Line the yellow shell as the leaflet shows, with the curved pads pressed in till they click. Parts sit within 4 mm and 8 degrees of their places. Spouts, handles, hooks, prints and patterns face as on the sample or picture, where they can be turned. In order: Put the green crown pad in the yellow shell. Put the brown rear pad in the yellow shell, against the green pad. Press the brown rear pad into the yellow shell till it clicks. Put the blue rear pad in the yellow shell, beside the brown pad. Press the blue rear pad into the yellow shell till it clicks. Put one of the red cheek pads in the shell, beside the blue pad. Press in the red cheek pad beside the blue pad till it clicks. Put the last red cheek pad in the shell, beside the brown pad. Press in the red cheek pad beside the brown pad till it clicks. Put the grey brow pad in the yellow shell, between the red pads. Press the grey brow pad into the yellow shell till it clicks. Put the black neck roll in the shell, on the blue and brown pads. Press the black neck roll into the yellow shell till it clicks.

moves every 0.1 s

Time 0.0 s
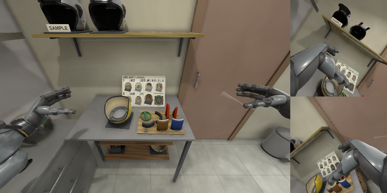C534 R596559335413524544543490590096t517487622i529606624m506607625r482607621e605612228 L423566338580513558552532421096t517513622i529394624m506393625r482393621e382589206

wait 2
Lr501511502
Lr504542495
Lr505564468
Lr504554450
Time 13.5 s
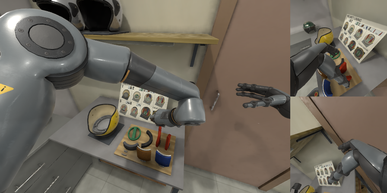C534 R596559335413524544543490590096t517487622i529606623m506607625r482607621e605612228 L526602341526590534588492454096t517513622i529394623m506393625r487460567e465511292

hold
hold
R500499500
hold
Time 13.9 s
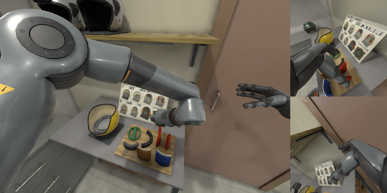C534 R596559335413524544543490590096t517487622i529606623m506607625r482607621e605612228 L526602341525590534589492454096t517513622i529394623m506393625r487460567e464511292

hold
R500500500
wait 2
L498501501t500495501i500504501m500505500
L496503502499499501500t500490502i499510501m500511500
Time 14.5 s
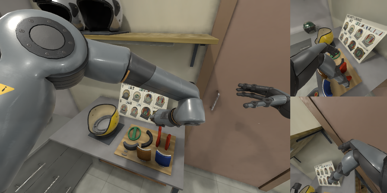C534 R596559335413524544543490590096t517487622i529606623m506607625r482607621e605612229 L525602341525590534589492454096t517512622i529395624m506394625r487460567e464511293

L494505503498498501500t500487502i499511501m500512500
L493506503498498501500t500488501i499512500m500512500
L491508505498498501500i499511500m500512500
L488510506497497502500i499512500m500512500
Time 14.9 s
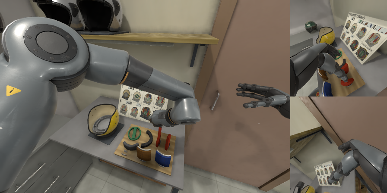C534 R596559335413524544543490590096t517487622i529606623m506607625r482607621e605612229 L522605343522592532590493457069t517497626i527412625m506411625r487460567e463513294

L486511507497497502500i499512500m500512500
L485512507496497502500t500498498i499512500m500512500
L484514508496496503500t500493499i499512500m500512500
L483515509496496503500t500490500i500505500m500507500
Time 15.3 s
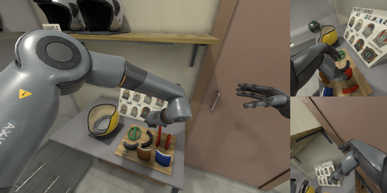C534 R596559335413524544543490590096t517487622i529606623m506607625r482607621e605612228 L515611346517595528593494463050t517493624i526426625m506426625r487460567e462517297

L483516509496496502500t500489500i499505500m500505500
L483515509496496502500t500488500m500503500
L483515508495496503500t500489500
L483515508495496503500t500497499i500504499m500504499
